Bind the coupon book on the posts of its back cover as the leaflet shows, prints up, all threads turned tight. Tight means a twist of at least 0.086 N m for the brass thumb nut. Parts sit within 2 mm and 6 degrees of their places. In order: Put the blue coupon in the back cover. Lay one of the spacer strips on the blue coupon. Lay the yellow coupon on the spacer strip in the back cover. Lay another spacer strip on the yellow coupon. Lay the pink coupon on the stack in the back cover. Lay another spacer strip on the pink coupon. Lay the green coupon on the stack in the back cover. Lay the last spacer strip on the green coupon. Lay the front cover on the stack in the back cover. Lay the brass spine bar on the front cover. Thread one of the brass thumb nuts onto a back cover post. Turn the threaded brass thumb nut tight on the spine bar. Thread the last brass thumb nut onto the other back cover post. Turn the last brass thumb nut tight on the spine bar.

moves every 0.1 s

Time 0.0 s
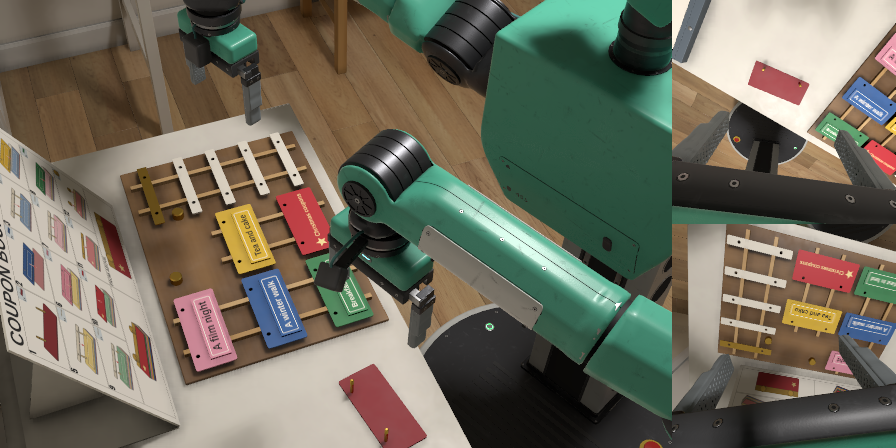C548 R462708490500600499569500428110e474682579 L514711402500600500430500571110e588671348

R502499500 L502499500
B498501494
B493505479
B488510462
B485512451
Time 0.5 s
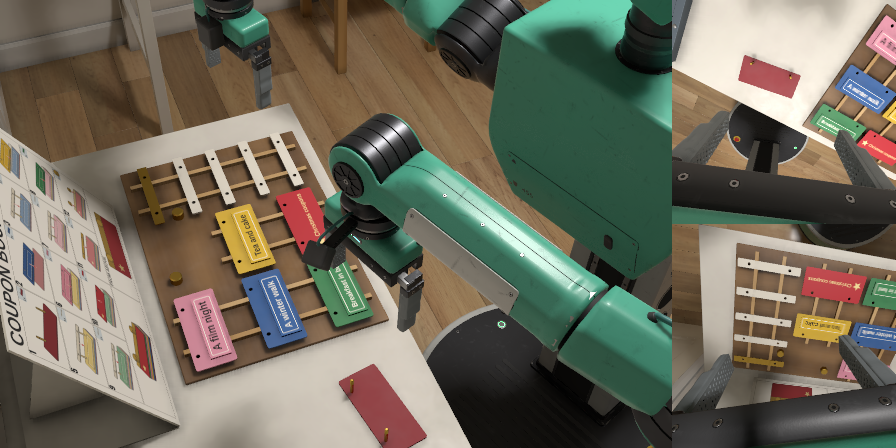C548 R468708503500600499563499422110e484682587 L511711410500600500436500577110e583671350

L503498501 B484512450
B486511458
B492507472
hold
hold
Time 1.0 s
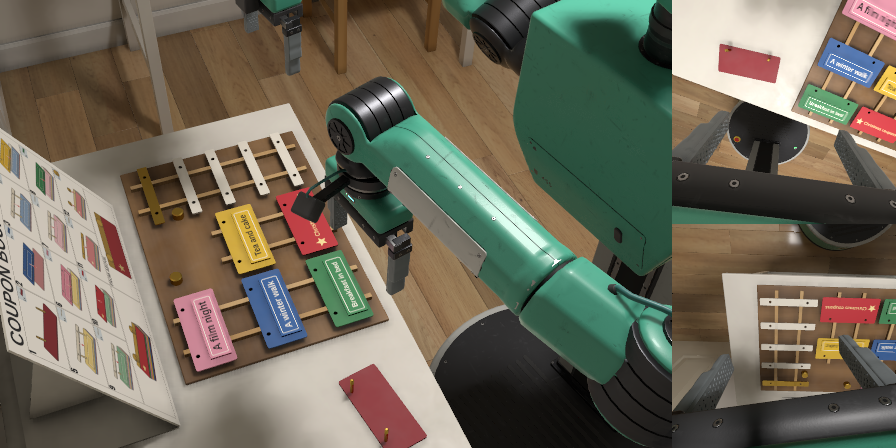C548 R477708518500600499554499416110e505682603 L510711421500600500445500583110e573671355

hold
hold
hold
hold
hold
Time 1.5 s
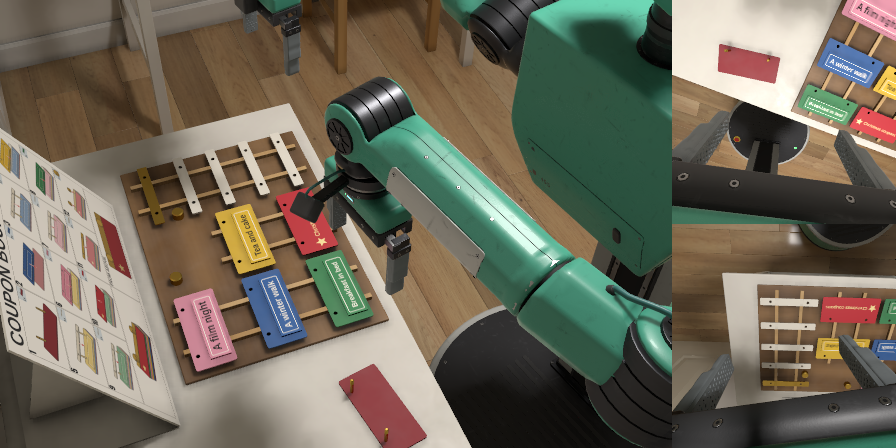C548 R477708518500600499554499416110e505682603 L510711422500600500445500583110e573671355

hold
R501499500
hold
R502500496500504500464 L505499497
R503505486501514500500e492493491 L513499491
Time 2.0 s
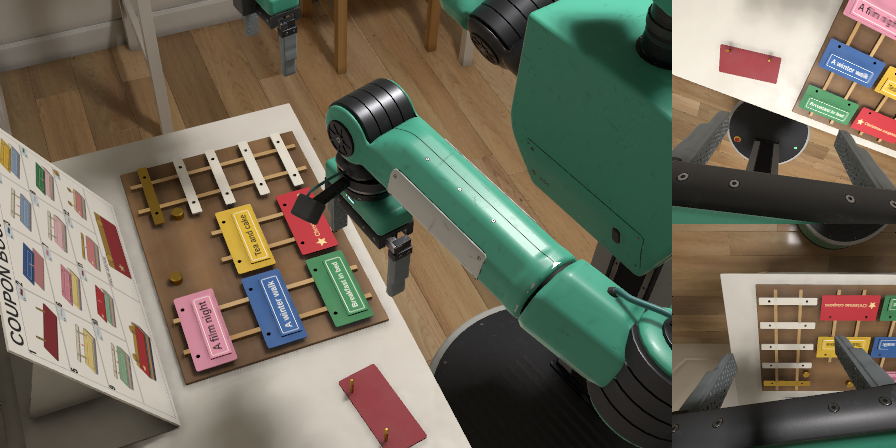C548 R477709517500600499550499413091e504681602 L511711421500600499445500583110e573671354

R503510475501522500500 L523499483
R503515463500525500500 L532499474
R504518456500526501500 L538499470
R505520453500526501500 L542499468
R504522452500525501500 L543499467e544505474
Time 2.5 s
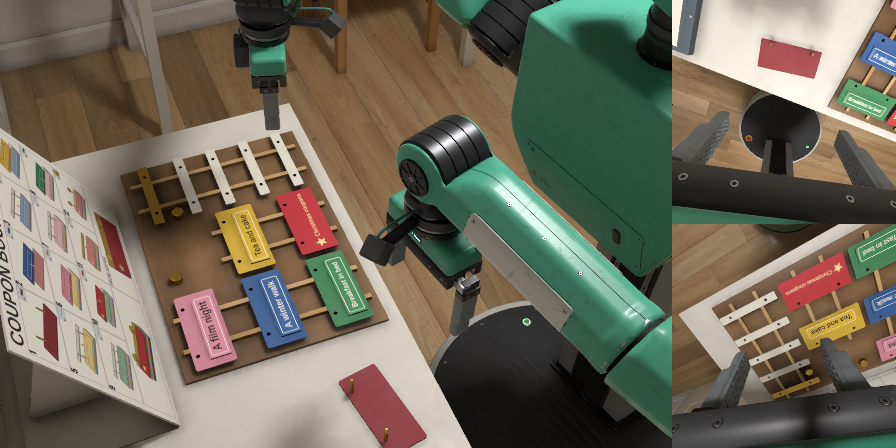C548 R478719494500600501503501400074e495670588 L530711406499600500445500583110e590673341

R503523452499525500500e477484456 L543499467e547505476
R503523452499526500500 L543499467e549508478
R503524452499526501500 L543499467e551511480
R504525452499525501500 L544498466e552513483
R504525452499525501500 L544498466e554513486
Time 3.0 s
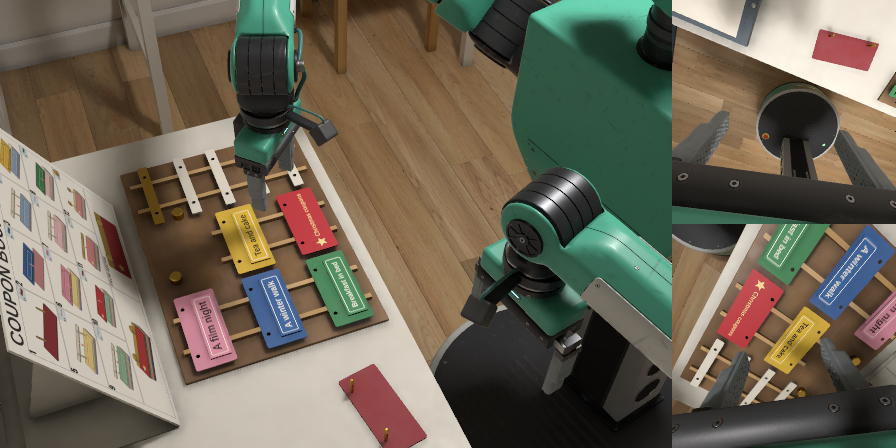C548 R479733468500600501456501410074e485660562 L554711387499600500445500583110e619678329

R503526453499526501500 L542499468e553514490
R502528455499526500500 L538499470e549513494
R502530458499525500500 L533499475e542512497
R502530463499525501500 L525499482e532509499
R501528472499526501500e494510463 L517499489
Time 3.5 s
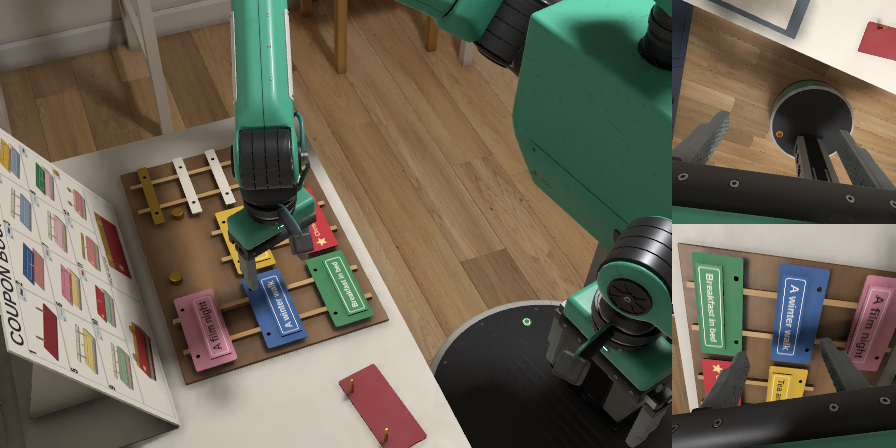C548 R481750444500600501418501442074e479659533 L571711373499600500445500583110e645685326

R500524483499526501500e492518478 L508499495
R499517492499521501500e493517489
R499508499499511500500
hold
hold
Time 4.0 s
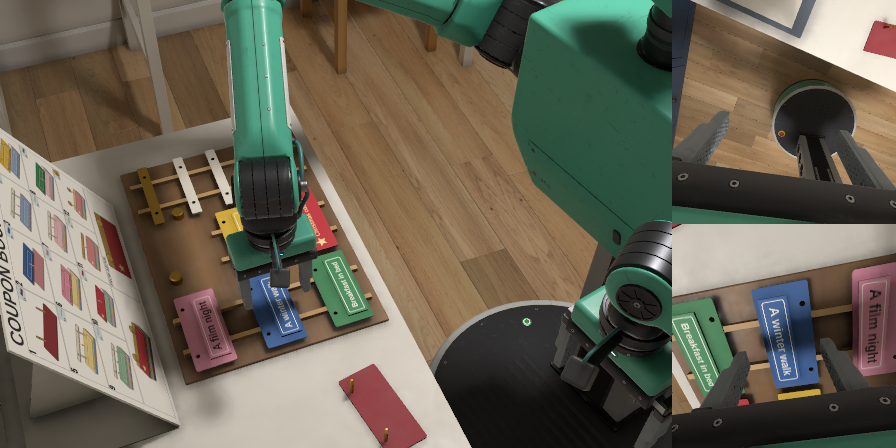C548 R480756441500600500407500464074e477665527 L572711372500600500445500583110e647685326

R501499500500500501500
hold
R500499501
hold
hold
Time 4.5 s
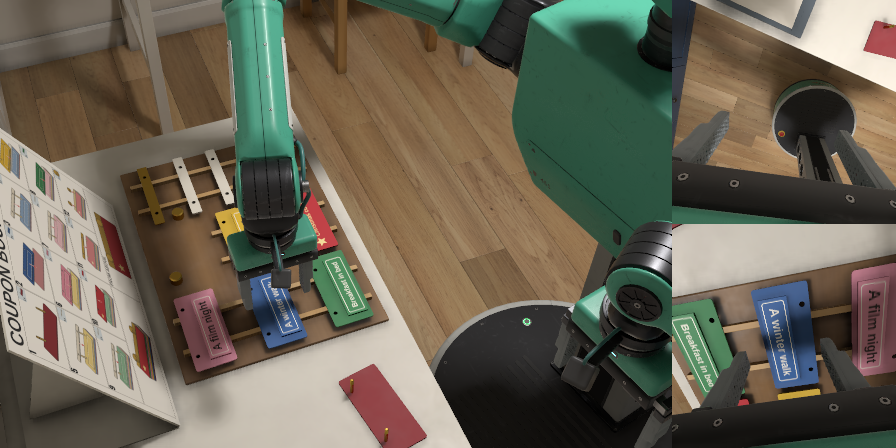C548 R480756440500600500407500464074e477664526 L572711372500600500445500583110e647685326

R501499502 L501498503
R501498503
hold
hold
hold
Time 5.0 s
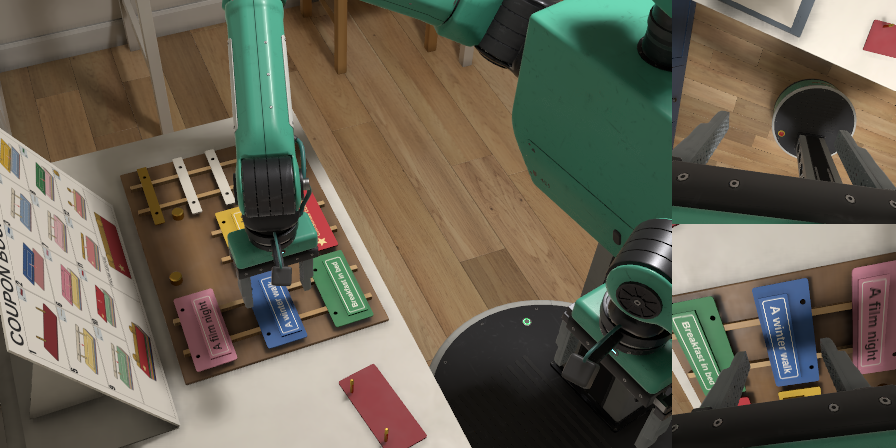C548 R480756441500600500407500464074e477664527 L572711372500600500445500583110e647685326

R497509499
R495518498
R496517499 L500499501
R499511500
R501505501
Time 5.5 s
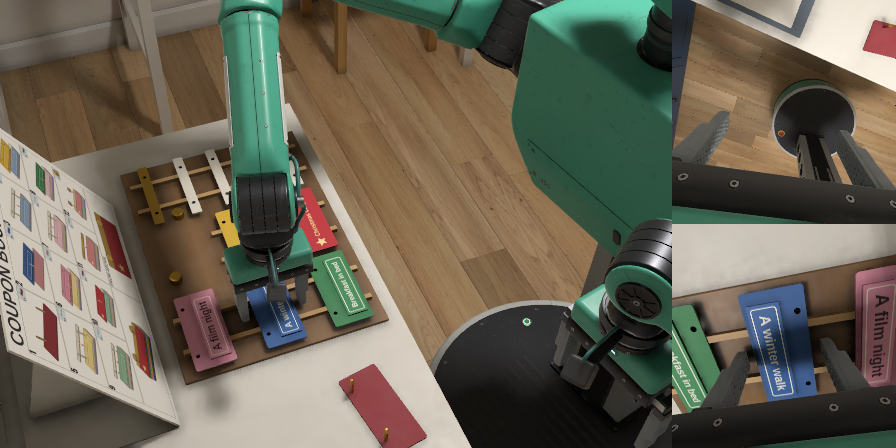C548 R479763440500600500407500464074e475668525 L572711372500600500445500583110e647685326

R501502501
hold
hold
R500499501500500500474
hold
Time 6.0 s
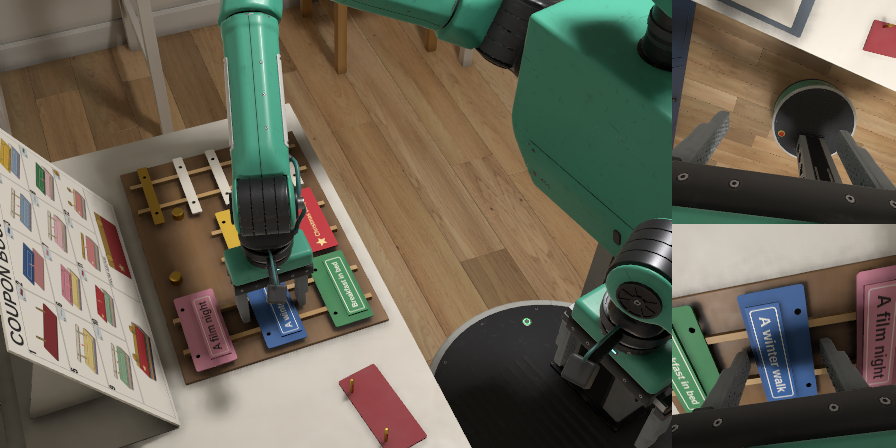C548 R479763440500600500407500464061e475668525 L572711372500600500445500583110e647685326

hold
hold
hold
R501495501
R502489501
R506484498500498500500
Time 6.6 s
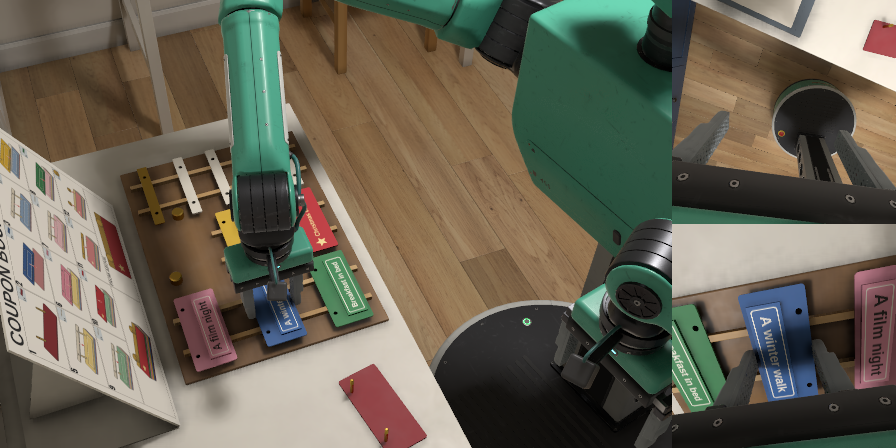C548 R479761440500600500407500464057e476667525 L572711372500600500445500583110e647685326

R511481494500497500500
R521478486500497500500e506487486
R530477480500497500500e508485479
R536479477500497500500e509487474
R539481475500497500500e510488471
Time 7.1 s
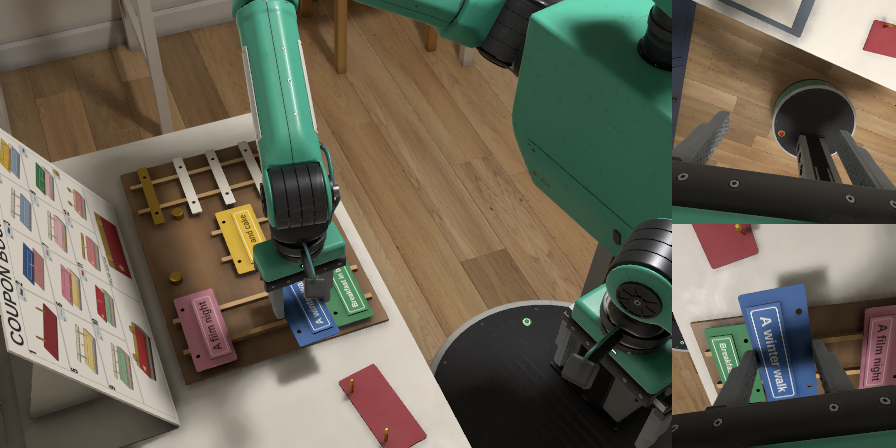C548 R492750431499600500409500459057e479660517 L572711372500600500445500583110e647685326

R540483474500497499500e511489469
R540485474500497499500
R541487474500497500500
R541489474499497500500
R538492476499497500500
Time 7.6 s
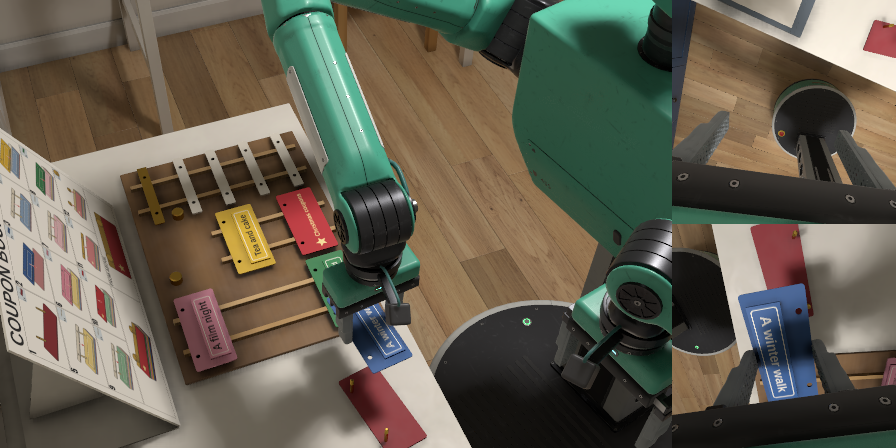C548 R514742416500600500411500453057e487655499 L572711372500600500445500583110e647685326

R534496479500497500500
R526501484500497500500e511500475
R517505490499497499500e507502483
R508504496
hold
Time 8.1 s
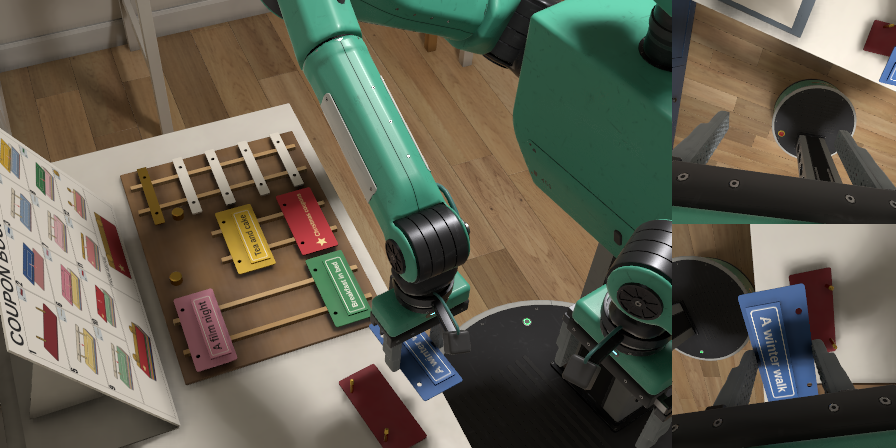C548 R527743408500600500414500449057e492654488 L572711372500600500445500583110e647685326

hold
hold
R497506498
R492514495
R488520493
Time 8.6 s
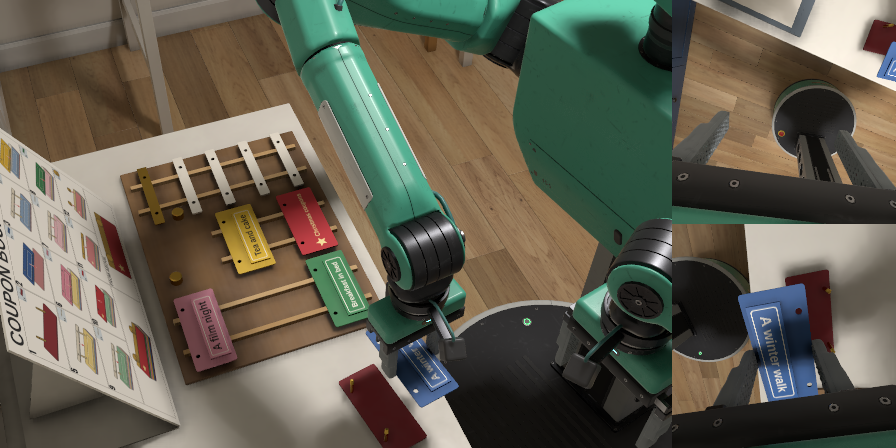C548 R525746406500600500414500449057e491657486 L573711372500600500445500583110e647685326

R487523493
R490520494
R494515497
R497508499
hold
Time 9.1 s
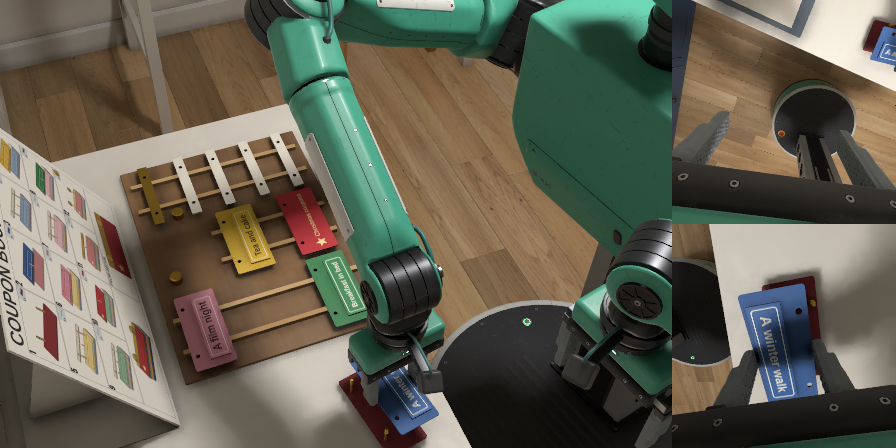C548 R520756403500600500414500449057e489663483 L572711372500600500445500583110e647685326

hold
hold
R495500498500499501500
R489502494
R492503496
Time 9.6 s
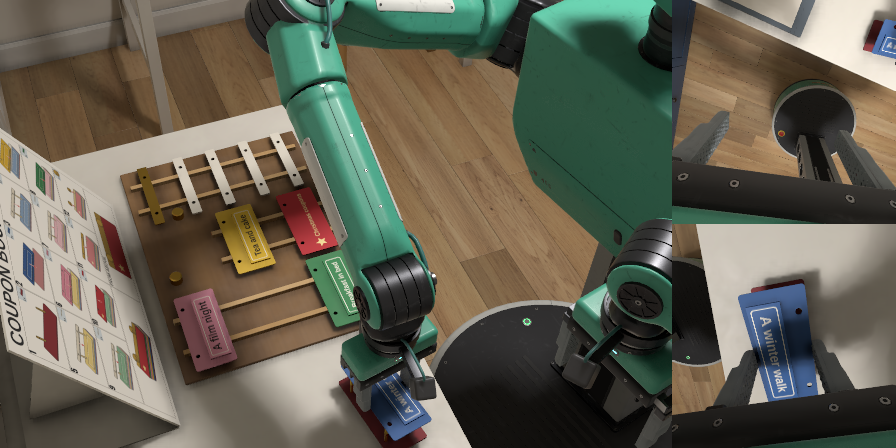C548 R517757401500600500414500448057e489664482 L572711372500600500445500583110e647685326

R498502499
R501502501
R501502502
R500503502
R500505502
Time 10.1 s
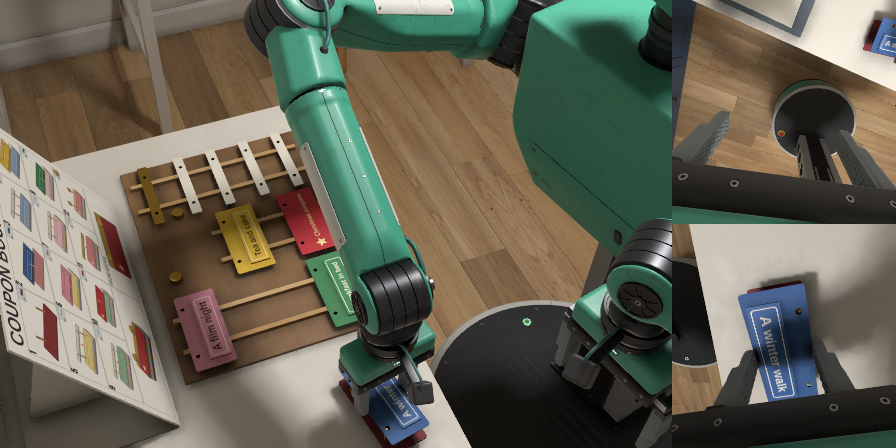C548 R517759401500600500414500448057e489666482 L572711372500600500445500583110e647685326

R500511501
R500516501
R500513501
R500507501
hold
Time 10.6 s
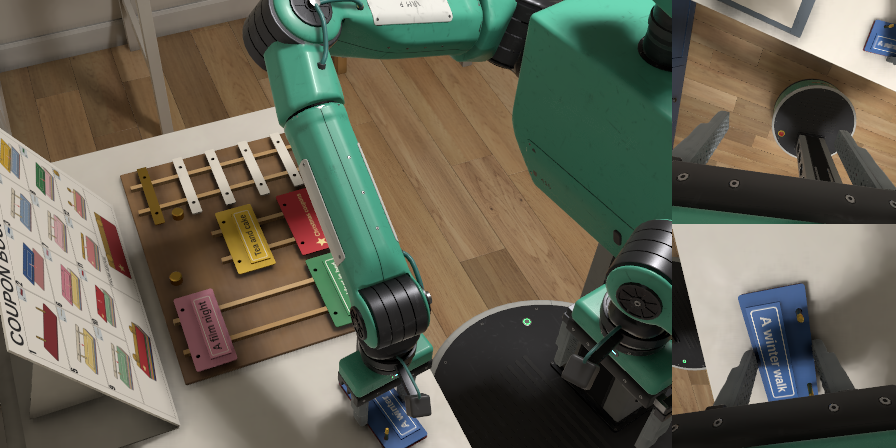C548 R517765401500600500414500448057e489669480 L572711372500600500445500583110e647685326

hold
hold
R501499502500500500510
R501499502500500500508e501499499
R500499501e501499499
Re500501499
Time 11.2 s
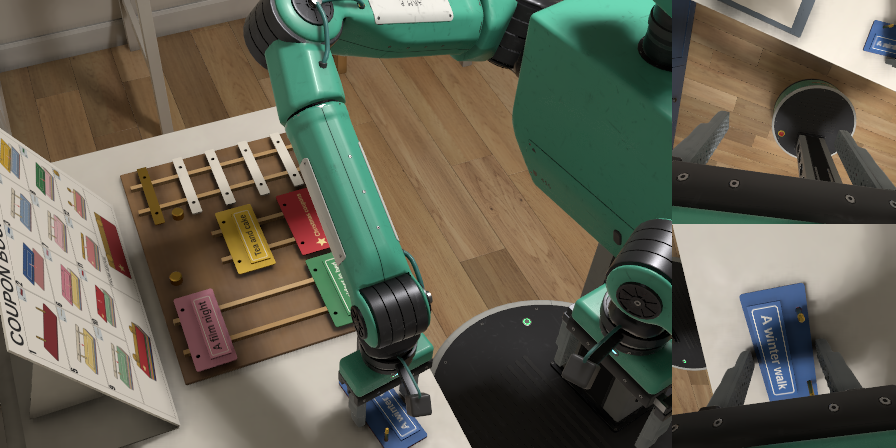C548 R517765401500600500414500448065e489669480 L572711372500600500445500583110e647685326

R500491502
R500475502
R499470505500501500465
R496477513
R491485524500501499500
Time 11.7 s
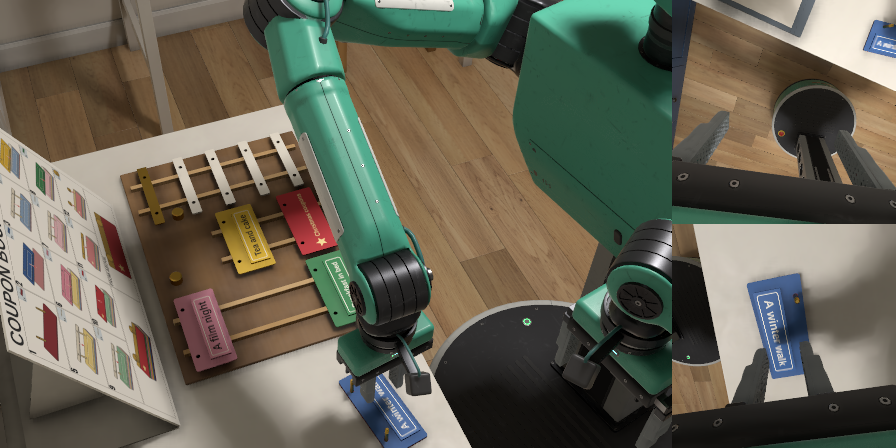C548 R516755403499600500414500449030e488663485 L573711372500600500445500583110e647685326

R484488535500502499500e489489534
R481491543500502500500
R480493547500502500500
R480495548500502500500
R479496548500502500500e491497547
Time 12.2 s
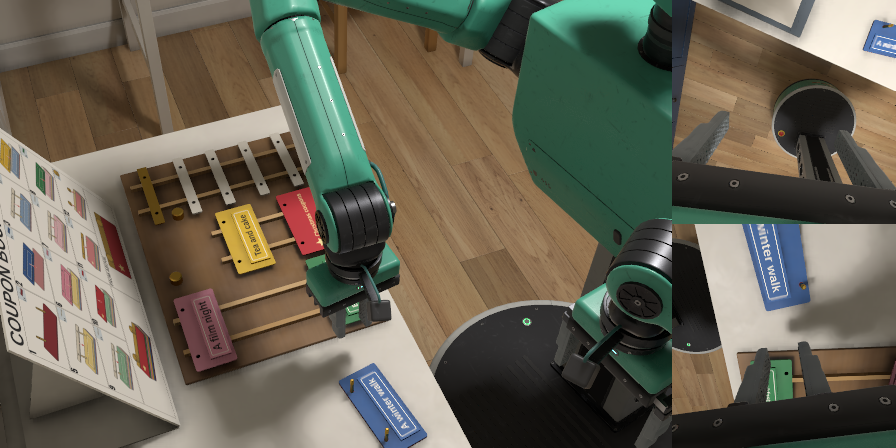C548 R506751426500600500412500452030e482658509 L572711372500600500445500583110e647685326

R480497548500502500500e494498547
R480498548501502500500e495501549
R479498548501502500500e496504550
R479499548500502500500e498507552
R480500548500502500500e498516554
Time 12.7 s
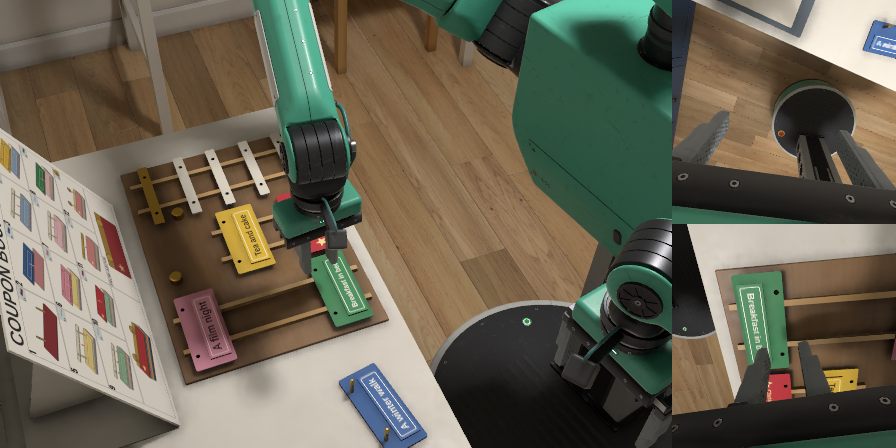C548 R494750452500600499410500456030e480659538 L572711372500600500445500583110e647685326

R480500548501502500500e499523555
R479500548e501530556
R479501548501502500500e505532556
R479502548e511526552
R480502547500502500500e515527550
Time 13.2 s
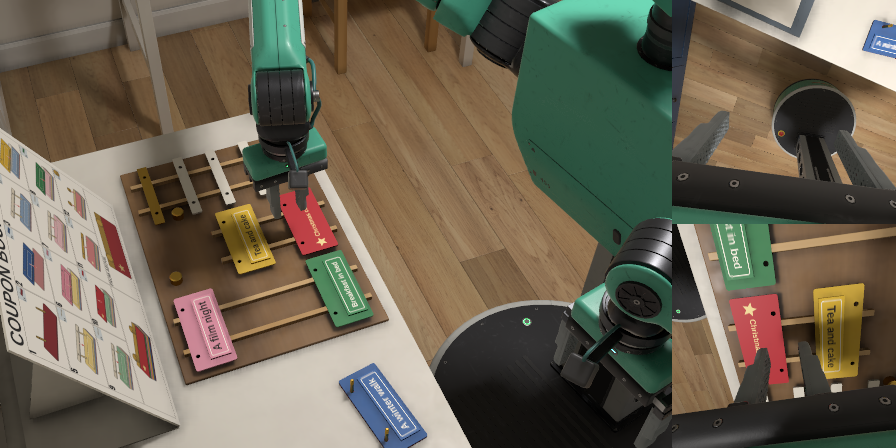C548 R482751479500600500409500459030e483674570 L572711373500600500445500583110e647685326

R480502547500502500500e517532547
R479504548501502500500e520528544
R480505545501502501500
R482505541500502501500
R486507533500502500500
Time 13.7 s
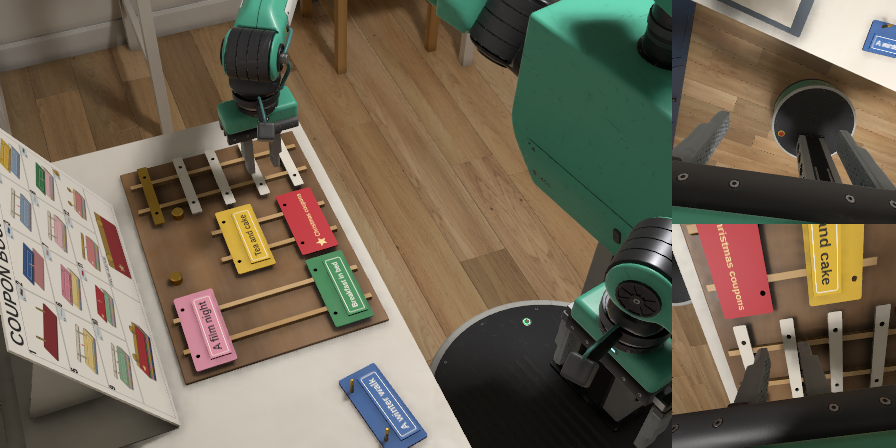C548 R471753504500600499407500462030e495689595 L572711373500600500445500583110e647685326

R490508523501502500500
R494507514
hold
hold
hold
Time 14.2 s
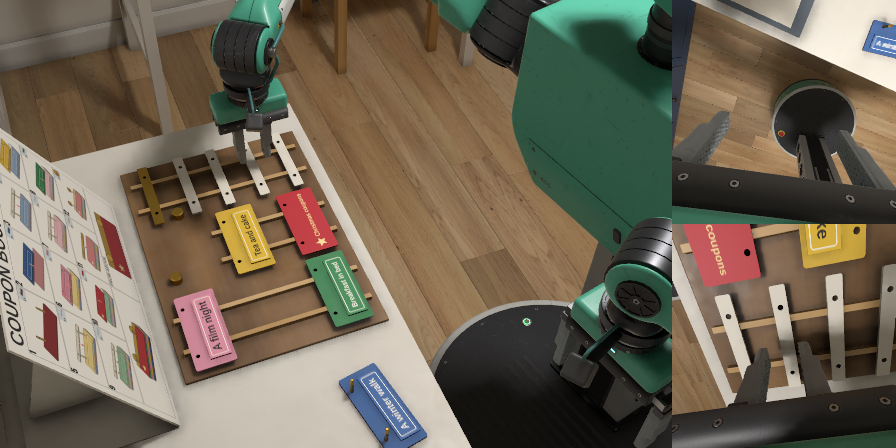C548 R468756511500600500407500464030e498693599 L572711373500600500445500583110e647685326

hold
hold
R501499499e498504499
Re498502498
R502500500500501500500
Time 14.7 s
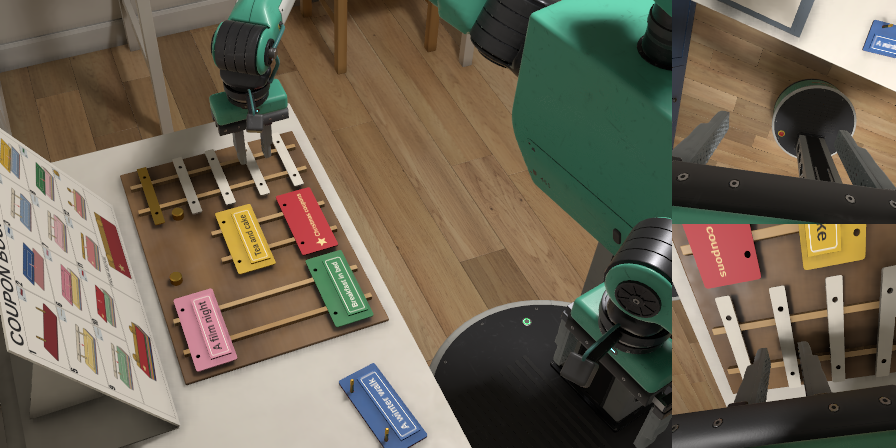C548 R468756511500600500407500464030e498694599 L572711373500600500445500583110e647685326

hold
hold
R499507500
R497514500
R498514501
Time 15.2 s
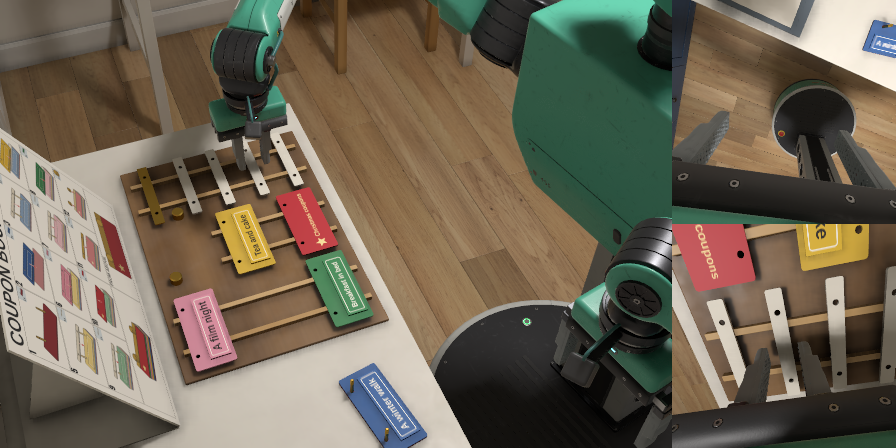C548 R467760511500600500407500465030e497694598 L572711373500600500445500583110e647685326

R500510501
R501505500
R501502500
hold
hold
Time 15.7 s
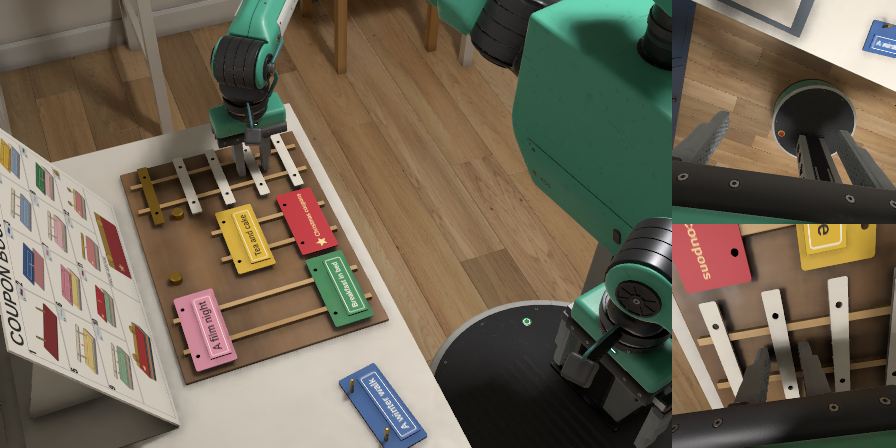C548 R467763511500600500406500465030e497695598 L572711373500600500445500583110e647685326

R501499501500500500478
hold
hold
hold
R501498500
R501494500
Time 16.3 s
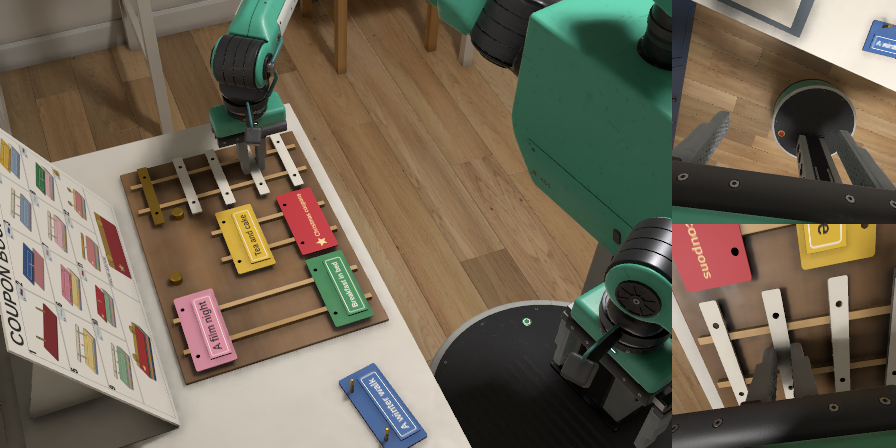C548 R467762511500600500406500465015e497695598 L572711373500600500445500583110e647685326

R501490499
R504487492500499500500
R508486483500498500500
R512487471500498500500
R515488461500498500500
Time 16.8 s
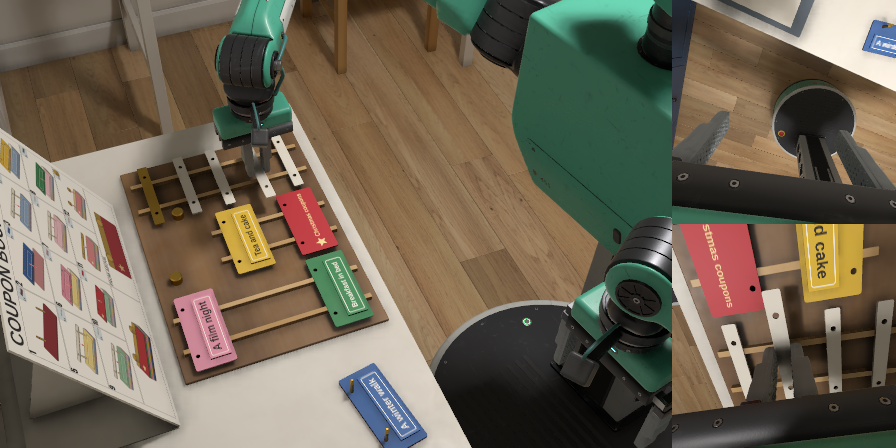C548 R470756501500600500407500462015e493691593 L572710373500600499445500583110e647685326

R518490455500498500500e475476461
R519493452500498500500
R519494452
R520495452499498500500
R519495452e483484449
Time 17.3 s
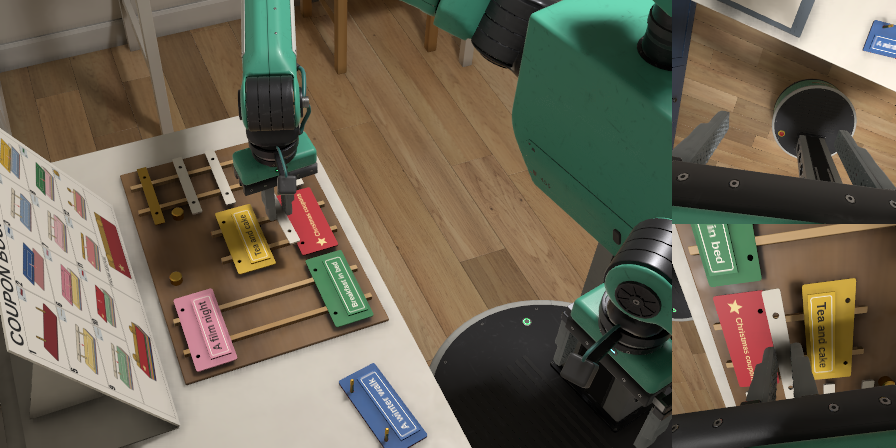C548 R481753474500600501409500459015e480680568 L572711373500600500445500583110e647685326

R519496452499498500500
R519496451
R519497452500498500500
R519498452500498500500e494492445
R519498452499498500500e497493446
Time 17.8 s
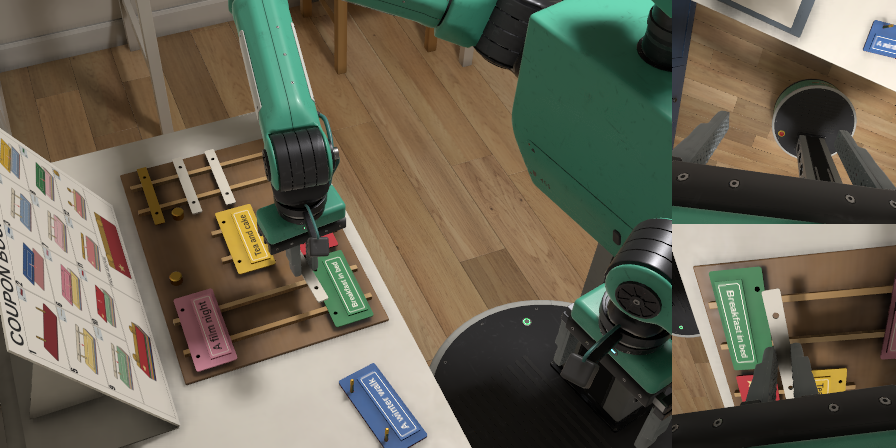C548 R491751447500600501410501456015e474674538 L572711372500600500445500583110e647685326

R519498452499498500500e500496447
R519499452499498500500e503499446
R519501452499498500500
R519501452499498501500
R519501453499498501500
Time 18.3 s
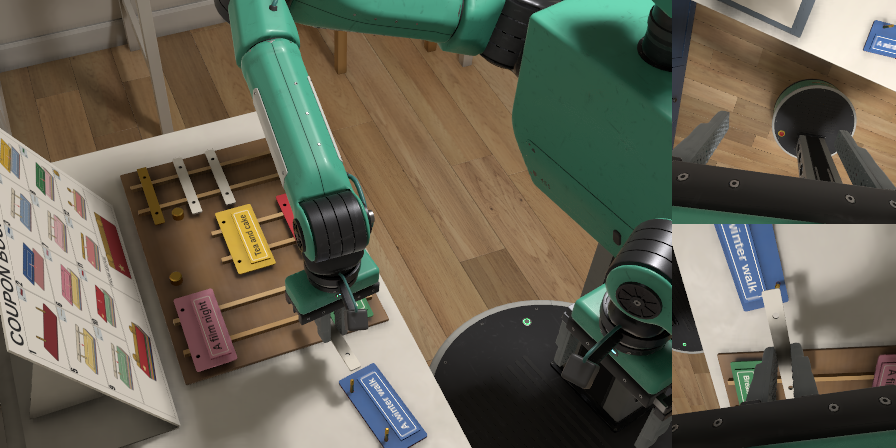C548 R502752419500600501412500452015e476673508 L572711372500600500445500583110e647685326

R518502454499498500500
R516503456499498500500e514506455
R515505462
R511507472499498500500
R507508482
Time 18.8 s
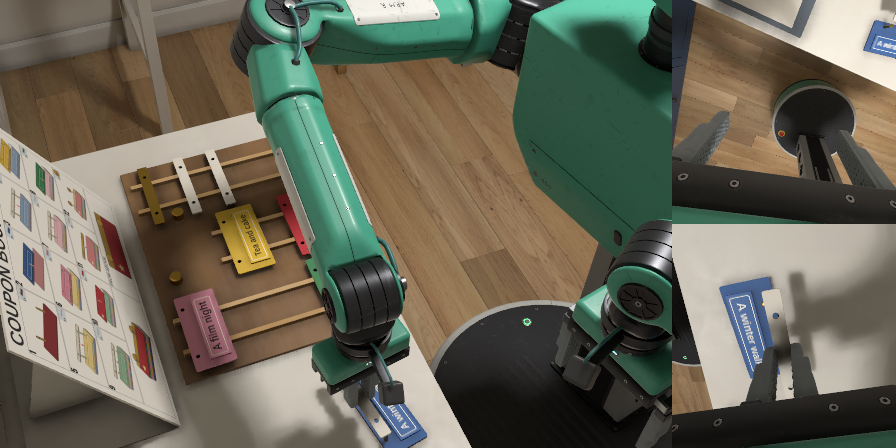C548 R509755398500600500414500449015e483677486 L573711372500600500445500583110e647685326

R503504492500499500500
R501500499
hold
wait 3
R499499502
R499499503
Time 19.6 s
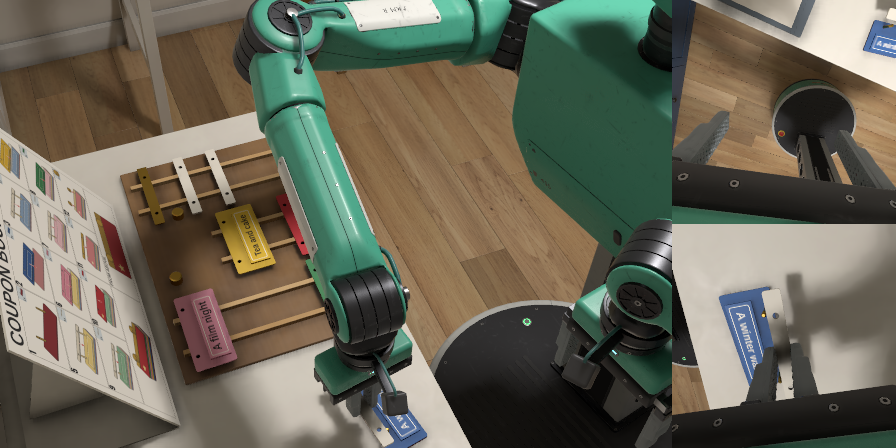C548 R510756396500600501414500449015e484678483 L572711372500600500445500583110e647685326

hold
hold
hold
R506501504
R511503507
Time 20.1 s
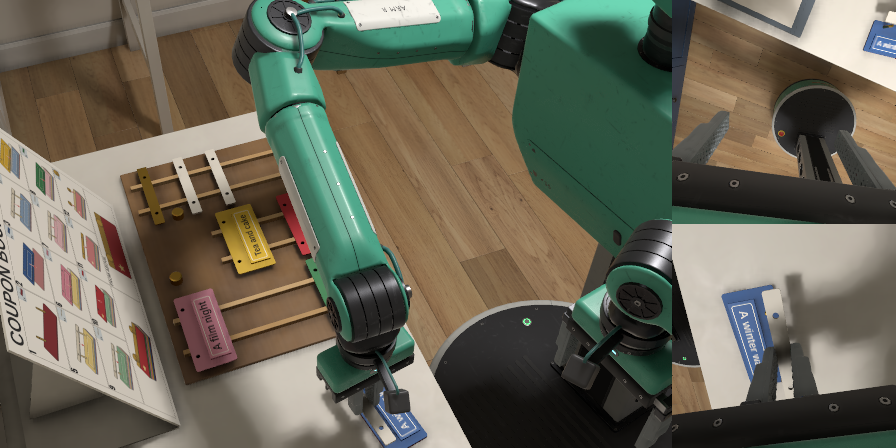C548 R511756398500600501414500449015e483678484 L572711372500600500445500583110e647685326

R508503506499499500500
R503502503
R500503501500500500500
R500503501
R500503501
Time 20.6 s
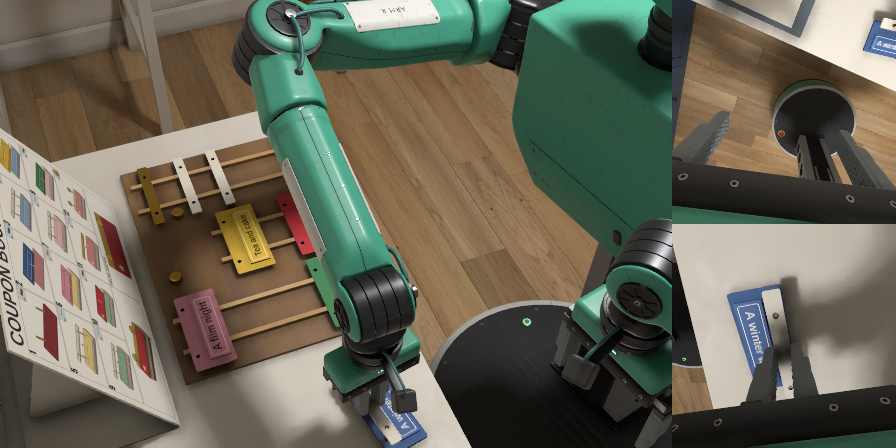C548 R512758398500600500414500448015e483679484 L572711372500600500445500583110e647685326

R501504501
R501509502
R500512502
R500510501
R500506501
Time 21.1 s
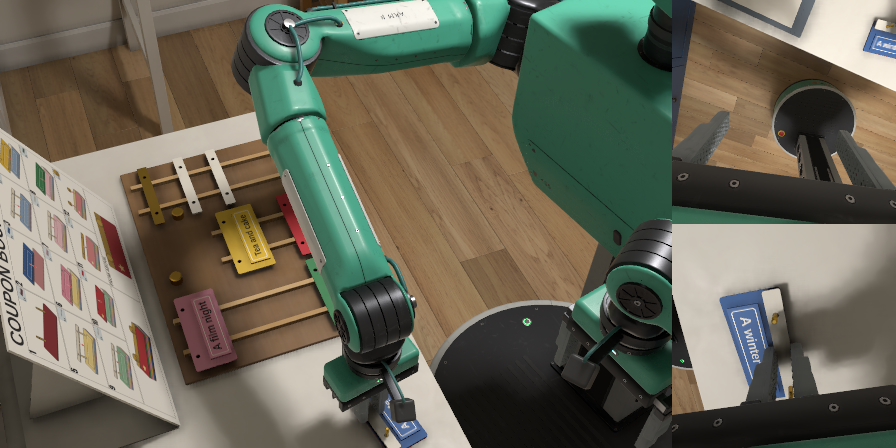C548 R512764398500600500414500448015e483681483 L572711372500600500445500583110e647685326

hold
R501500501
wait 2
R500499502500500500510
R500499502500500500508
hold
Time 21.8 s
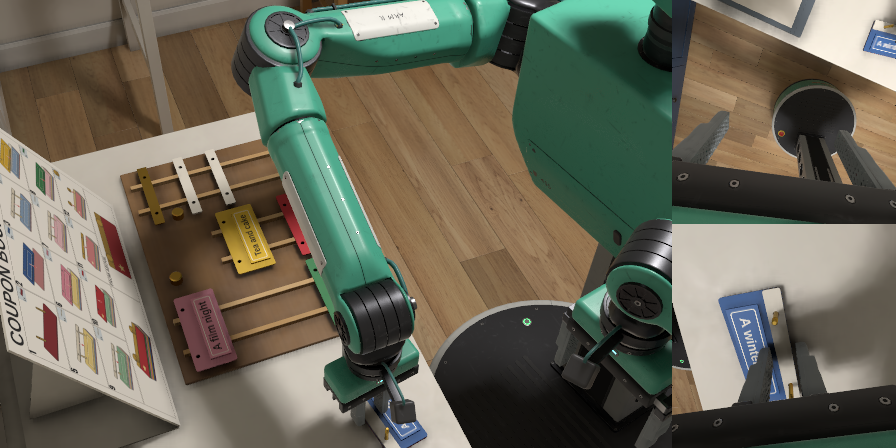C548 R512764398500600500414500448023e483682483 L572711372500600500445500583110e647685326

hold
R500497501
R500485501
R500473502500500500540
R497474508500501500540
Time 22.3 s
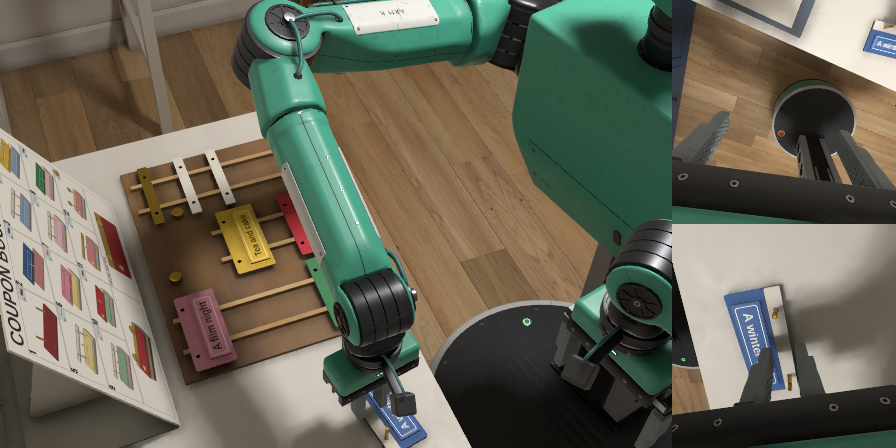C548 R512758398500600500414500448026e483679484 L572711372500600500445500583110e647685326

R491482517500502500540e495487518
R483486528500502500526
R478489538500503500500
R474492544500503500500
R473495546500502500500
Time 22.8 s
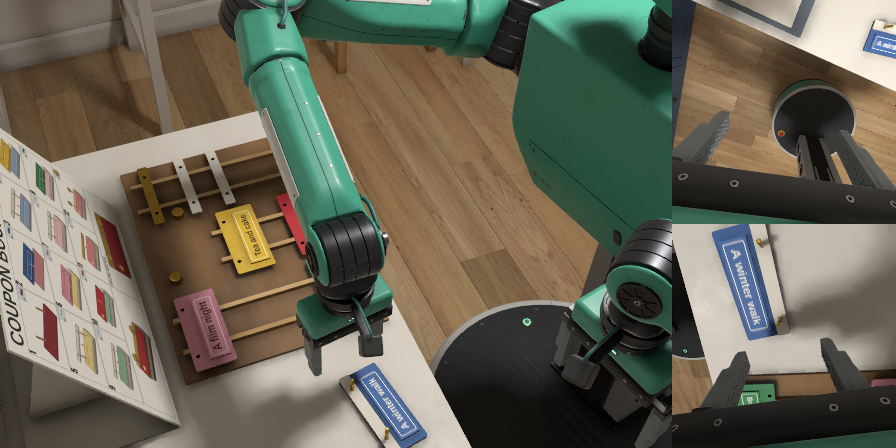C548 R502751415500600500412500452074e477673502 L572711372500600500445500583110e647685326

R473496546500502500500
R473497546500503500500e492500548
R473499546501503500500e495500547
R473500547501503500500e497503547
R472500546500503500500e499505548
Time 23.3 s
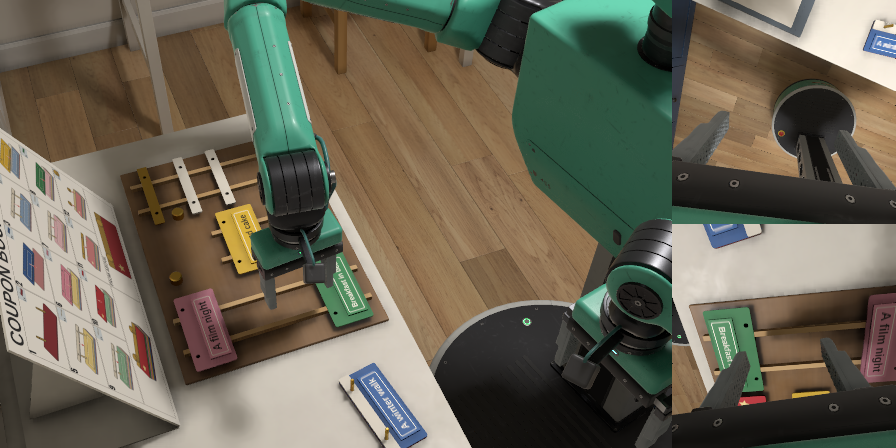C548 R487750440500600500410500457074e473674530 L572711372500600500445500583110e647685326

R472502546500502500500e501507547
R473503546501502500500e503509546
R474504545501503500500e505510544
R476506542500503500500e507510540
R478507537500502500500
